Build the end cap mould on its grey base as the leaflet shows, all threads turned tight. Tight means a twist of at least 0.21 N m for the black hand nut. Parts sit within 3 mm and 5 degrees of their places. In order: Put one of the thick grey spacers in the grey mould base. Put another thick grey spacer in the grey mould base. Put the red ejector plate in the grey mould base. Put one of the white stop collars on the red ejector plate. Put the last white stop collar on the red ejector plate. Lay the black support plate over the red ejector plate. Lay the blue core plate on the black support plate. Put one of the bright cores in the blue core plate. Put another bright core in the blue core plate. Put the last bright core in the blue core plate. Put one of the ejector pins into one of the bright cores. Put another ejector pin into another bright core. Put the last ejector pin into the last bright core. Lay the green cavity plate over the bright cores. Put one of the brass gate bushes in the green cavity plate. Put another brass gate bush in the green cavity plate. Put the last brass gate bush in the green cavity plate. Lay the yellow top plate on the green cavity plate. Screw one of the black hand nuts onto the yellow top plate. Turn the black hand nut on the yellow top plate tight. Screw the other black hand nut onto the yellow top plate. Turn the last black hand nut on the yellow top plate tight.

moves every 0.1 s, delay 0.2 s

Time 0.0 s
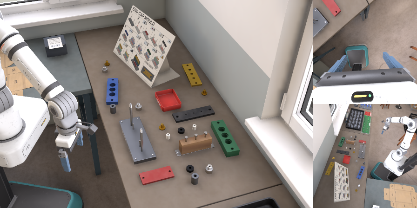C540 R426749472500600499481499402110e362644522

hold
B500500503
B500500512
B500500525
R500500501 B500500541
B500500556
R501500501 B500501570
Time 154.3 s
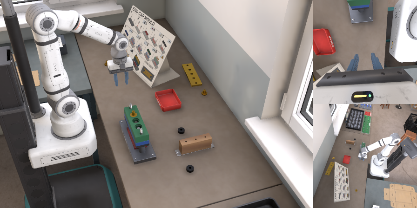C540 R453782620501600499405500468038e392672574

R483513551
R483513551
R484513552
R484513552
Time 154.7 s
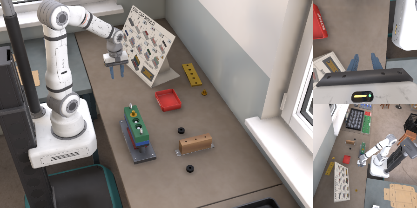C540 R446787641501600499405500468038e400672584

R484513551
R484513551
R484513551
R483513551
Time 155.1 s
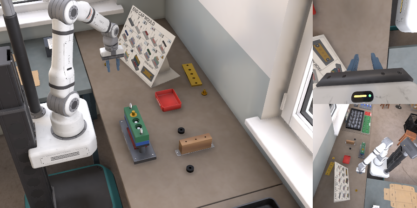C540 R439792663501600499405500468038e406675599

R483513551
R484513551
R484513550
R484513549
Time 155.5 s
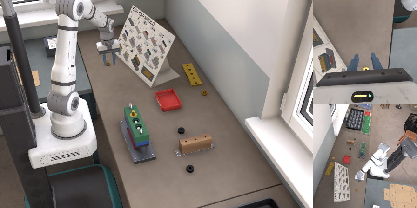C540 R432797684501600499405500468038e408681616

R486511544
R489509534
R493505521
R497502509
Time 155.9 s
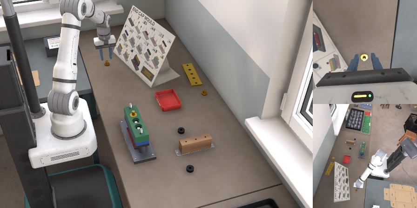C540 R426803704500600499405500468038e407690632

hold
hold
hold
hold
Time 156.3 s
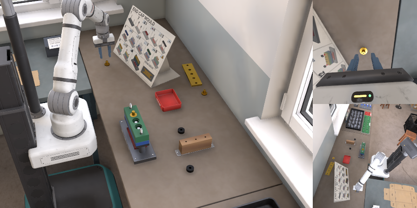C540 R424804710500600500405500468038e407693636

R501506501
R503513502
R503520503
R503522502
R501519501
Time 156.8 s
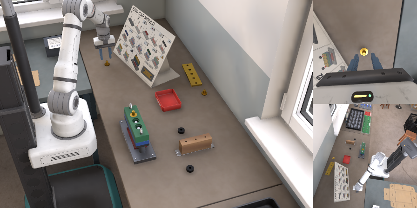C540 R424808711500600500405500468038e407694637

R500514500
R500507500
hold
hold
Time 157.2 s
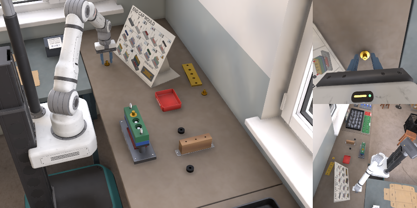C540 R425815711500600500405500468038e408698641

hold
R500499500500500500462
hold
R500500500
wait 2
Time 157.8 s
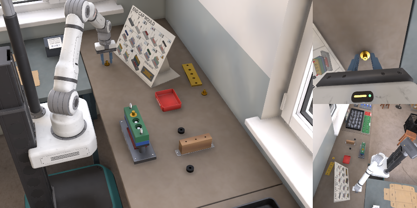C540 R425815711500600500405500468031e408698641

hold
hold
hold
R500494498
R501483497
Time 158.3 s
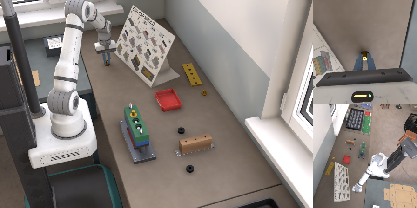C540 R425815711500600500405500468013e408698641

R504472488
R508467474
R512468461
R514473454
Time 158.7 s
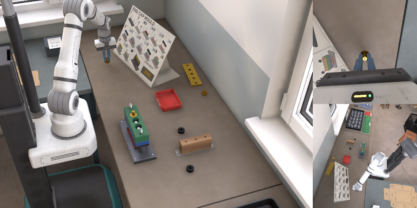C540 R426807707500600500405500468013e408694637

R515479451
R516483450
R516485449
R516486448
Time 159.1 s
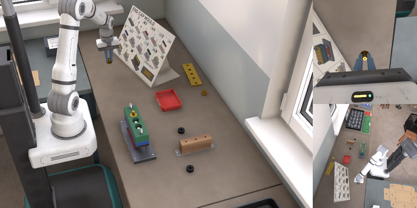C540 R432797688500600500405500468013e408683620

R516486448
R517486448
R517487448
R517487448500500500500
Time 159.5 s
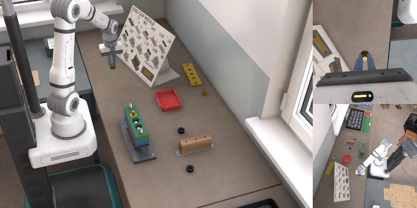C540 R439791666500600500405500468013e407676602

R516486448
R517486448
R517487448
R517487448
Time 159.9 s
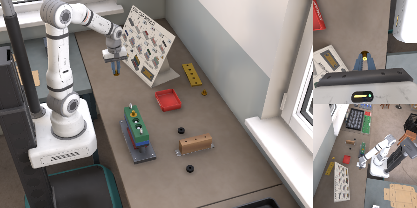C540 R446785644500600501405500468013e401673586

R517486448
R517486448
R517486448
R517486448
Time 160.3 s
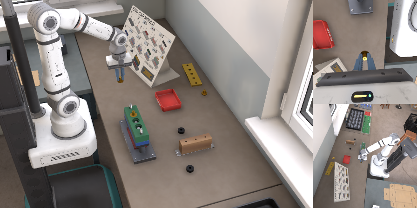C540 R453780622500600501405500469013e392672574

R517486448
R518487448
R518487448
R518487448
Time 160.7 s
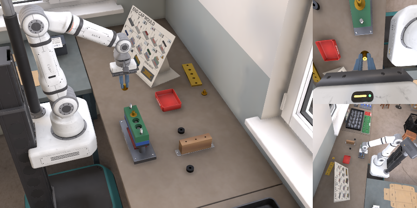C540 R460774600500600501405500469013e383672571

R518488447
R518492446
R518500447500500500500
R517511450
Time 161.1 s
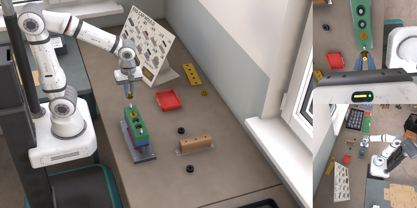C540 R467769578500600500405500469013e382673574

R514520461
R508525477
R503520491
R501510497
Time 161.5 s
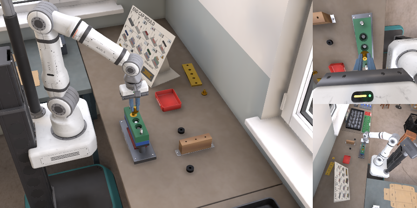C540 R473775560500600501405500469013e392672576

R501502499
hold
hold
hold
R500506500499500500500
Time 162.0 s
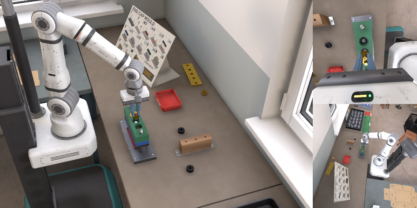C540 R473779559500600500405500469013e396672575

R500513501498500499500
R500514501
R499510500
R499509499
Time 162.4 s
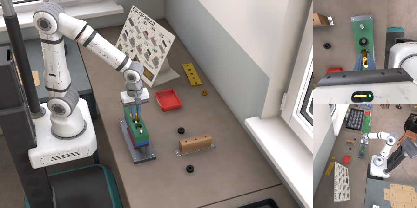C540 R473782559501600499405500468013e397672575

R500509500
R500506500
hold
hold
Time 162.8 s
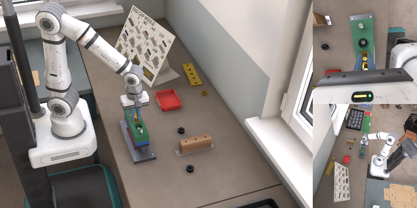C540 R473786559501600499405500469013e399672574

R500502500500500500513
hold
hold
hold
R500493500
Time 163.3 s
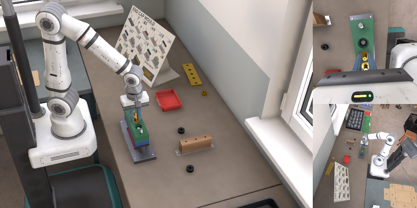C540 R473786559501600499405500469022e400672574

R500482500
R507475507501501500512
R519474520502502501500
R531482531503502502500
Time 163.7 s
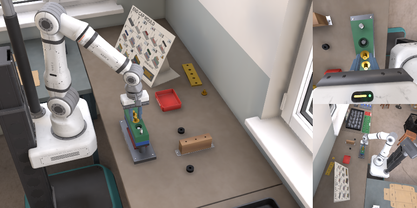C540 R473783559501600499405500469026e398672575

R536495537504503502500
R538506539505503501500
R539512540505503501500
R539515540505503501500
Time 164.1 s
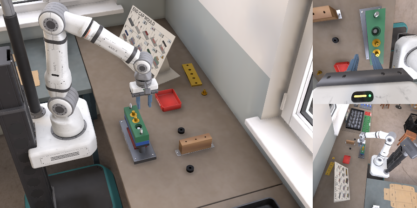C540 R484776570499600502404500472038e404672575

R539516539505504501500
R538516539506504501500
R538516539506504500500
R539516539506504500500
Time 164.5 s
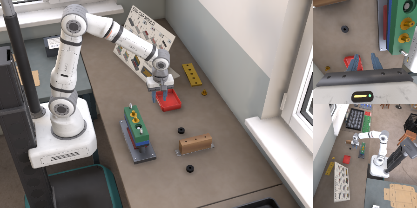C540 R500781587497600509403499476038e422676577

R539516539506504501500
R539516539506504501500
R538516540506504500500
R538516539505504500500
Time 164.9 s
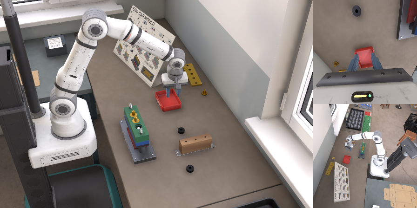C540 R517787604496598517402499482038e440683582

R539516539505504500500
R539516539506504500500
R539516539506504500500
R539516538505503500500
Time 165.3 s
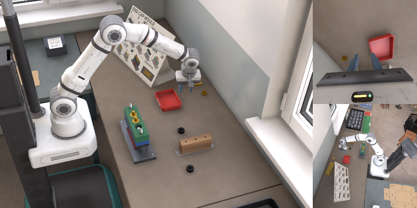C540 R533794621496597524401499487038e455694589

R539516538504503500500
R534514533504503499500
R527511527503502499500
R517506516502501499500
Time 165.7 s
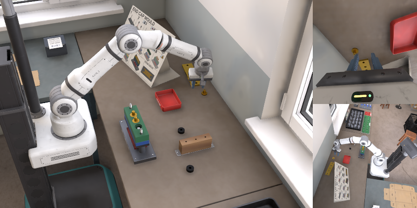C540 R549800637497595531400499492038e469709597

R508503507
hold
hold
hold
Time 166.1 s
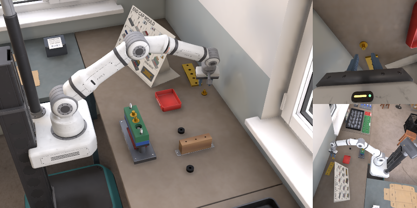C540 R557804645498594534400500494038e474717600

R501506499
R502513498
R502520497
R501521498
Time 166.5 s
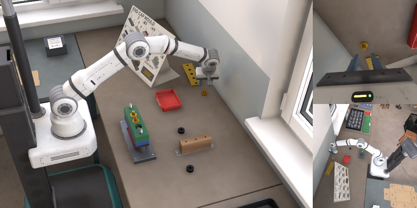C540 R557805645498594534400500494038e475718600

R500519499
R500514500
R500507499
hold
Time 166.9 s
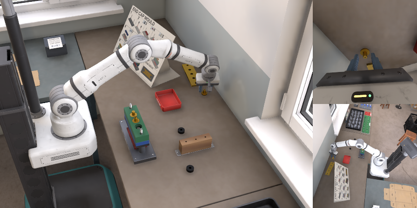C540 R558814644498594534400500494038e477721601

hold
hold
R499499500500500500462
hold
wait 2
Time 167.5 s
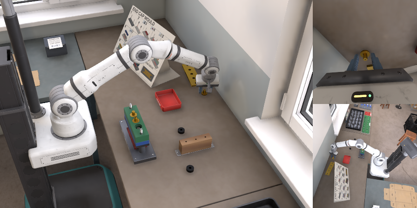C540 R558815644498594534400500494038e477722601

R500500500
hold
hold
hold
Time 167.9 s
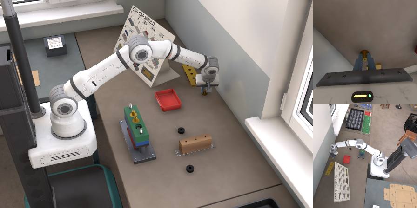C540 R558815644498594534400500494013e477722601

R500494500
R499484498
R493473491
R484466479
R477467469
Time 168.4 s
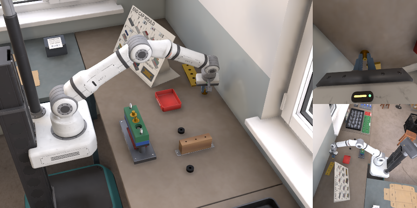C540 R558812644498594534400500494013e476721600

R473472463
R471478460500500501500
R470481459
R470483458
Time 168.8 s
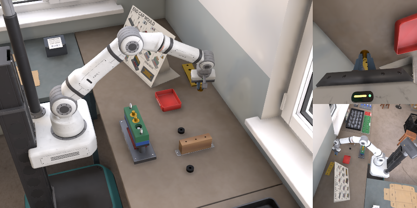C540 R549799632499594534400501494013e467706593

R469484458
R469485457
R469485457
R469486457
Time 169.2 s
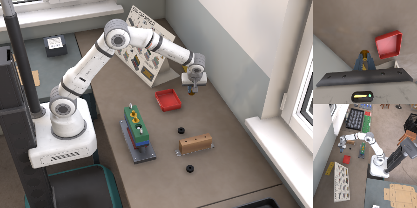C540 R536792615498594534400500494013e456694584

R468486457
R469485458
R469485458
R469485457
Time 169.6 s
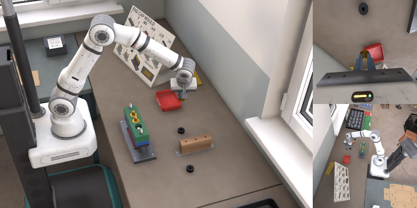C540 R523786597498594534400500494013e443685576

R469486457
R468487458500500500500
R467488459
R465490460
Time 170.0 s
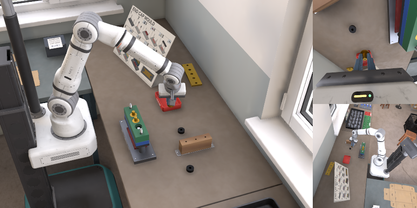C540 R510780579498594534400500494013e431679570

R462494461
R460498464
R458501468
R461504475
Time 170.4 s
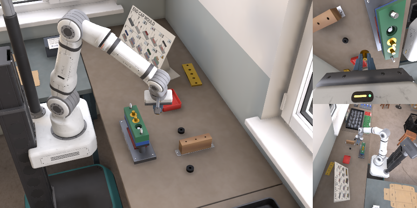C540 R495776562498594535400501494013e419675567

R468506482
R480506490
R491503496
hold
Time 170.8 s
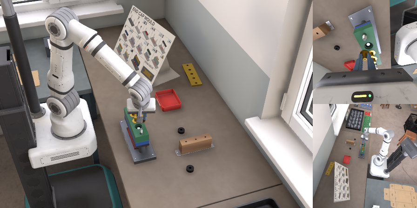C540 R478777551498594534400500494013e410673567

hold
hold
R500507499
R500513499499500500500
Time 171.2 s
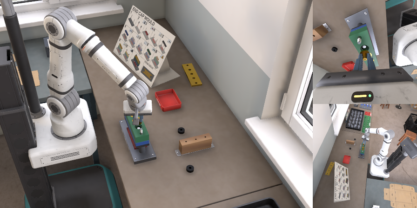C540 R476778550498594534400500494013e409673567

R500514500
R499510500
R500509500
R500509500
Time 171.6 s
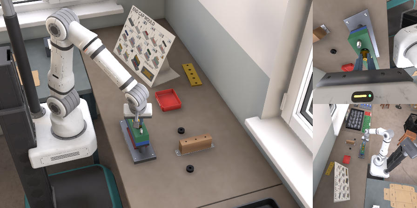C540 R476783550498594533400500494013e411674566

R500506500
hold
hold
R500502500500500500513
hold
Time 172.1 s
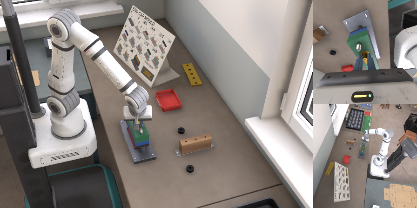C540 R476785550498594533400500494013e412674565

hold
hold
hold
hold
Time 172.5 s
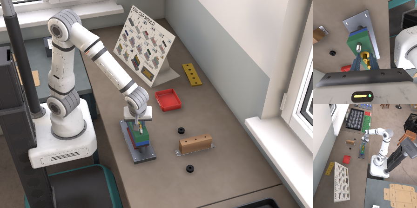C540 R476786550498594533400500494026e413674565

R500493500
R500483500
R504474508499500500540
R510471522499499500540
R517477535499498500540
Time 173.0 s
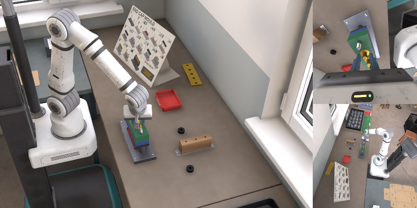C540 R476783550498594533400500494026e411674566

R522490543499499500540
R524501548499499500537
R524507549499498500500
R524510548499498500500
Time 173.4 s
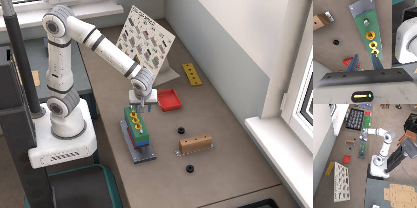C540 R483774563498595531400500492044e408673571

R524512548499499500500
R524512549499499500500
R524512549499498499500
R524512548499498499500
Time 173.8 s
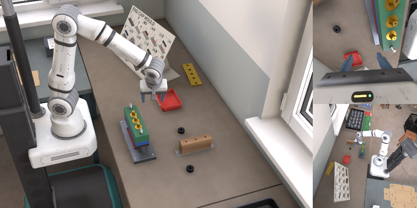C540 R493777583496596529401499490072e415674574

R524512548499499499500
R525512548499499499500
R525512548498498500500
R524512548498498500500
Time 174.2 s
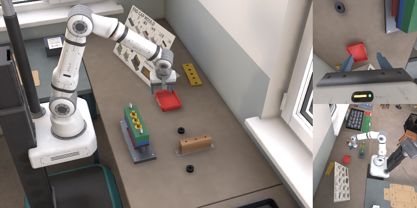C540 R503782604496596527401500487072e426677579

R524512548499498499500
R524512548499498499500
R524512548
R524512548499499499500
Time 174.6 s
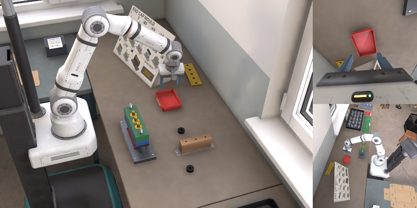C540 R513787624496597524401500484072e438683589

R524512547498498499500
R524512548
R524512548499499499500
R524511548499498499500
